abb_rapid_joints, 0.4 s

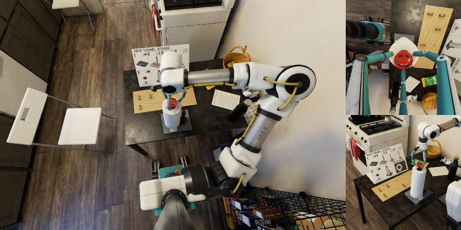R joints 141 33 -110 122 128 -78 101, 445 -63 356, -1 0 -100, 92 -40 -1, 65, tips 0 -39 199, 34 20 199, -34 19 199. Torso joints 315. Camera 88 -15 1074, 37 -5 -93, -15 -99 0
MoveAbsJ [140.8,32.5,-110.5,121.8,127.7,-77.8,101.0], vmax, fine, tool0;
g_MoveTo 65.2;
Set_thumb [0.0,-39.0,199.2];
Set_index [33.6,19.7,199.2];
Set_middle [-33.9,19.2,199.5];
Set_torso [314.6];

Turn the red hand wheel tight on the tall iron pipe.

MoveAbsJ [131.6,35.6,-100.2,122.2,122.9,-84.9,43.0], vmax, fine, tool0;
g_MoveTo 65.8;
Set_thumb [0.0,-38.8,199.2];
Set_index [34.1,19.8,199.3];
Set_middle [-34.3,19.3,199.5];
